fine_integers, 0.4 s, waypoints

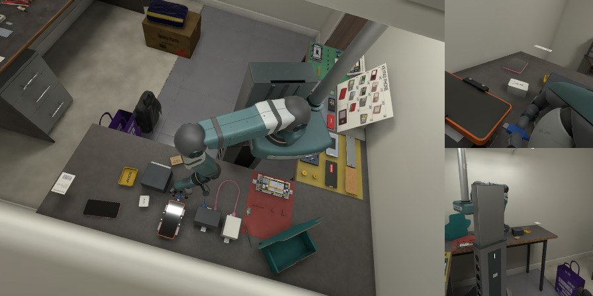R 178 -391 35, 41 -21 -88, -28 -96 10, 1, tips 19 36 106, 18 58 107, 6 45 63. Base. Camera 420 -359 1102, -41 18 -89, 13 98 14
17843,-39063,3542,28757,-3721,6727,54,1923,3600,10635,1835,5835,10721,624,4472,6307,0,0,0

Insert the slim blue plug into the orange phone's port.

18024,-39320,3466,28727,-3868,6702,0,2120,5692,9141,2331,3853,9346,624,4443,6446,10,0,3
